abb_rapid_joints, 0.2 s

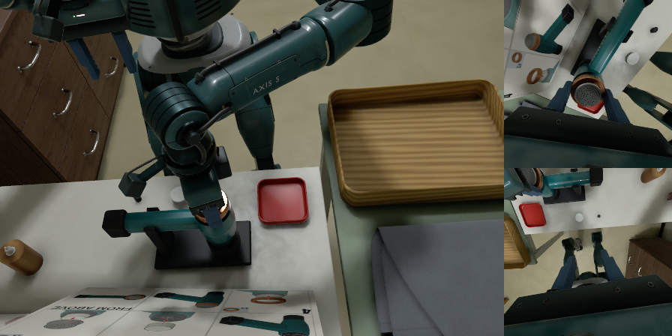R joints 131 34 -94 114 -51 94 -99, 316 -94 318, 0 0 -100, 0 -100 0, 46. L joints 100 12 -93 77 100 -92 162, 499 13 172, -1 0 -100, -99 -14 1, 57. Torso joints 343. Base. Camera 812 80 710, -56 1 -83, 16 98 -9
T_ROB_R: MoveAbsJ [131.1,33.9,-93.6,114.3,-50.7,94.0,-99.3], vmax, fine, tool0;
T_ROB_R: g_MoveTo 46.4;
T_ROB_L: MoveAbsJ [99.9,12.0,-93.2,76.7,99.9,-91.5,162.4], vmax, fine, tool0;
T_ROB_L: g_MoveTo 57.4;
Set_torso [343.5];
Set_base [0.0,0.0,0.0];

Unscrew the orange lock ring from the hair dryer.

T_ROB_L: g_MoveTo 68.4;
Set_base [-0.1,-0.1,0.0];
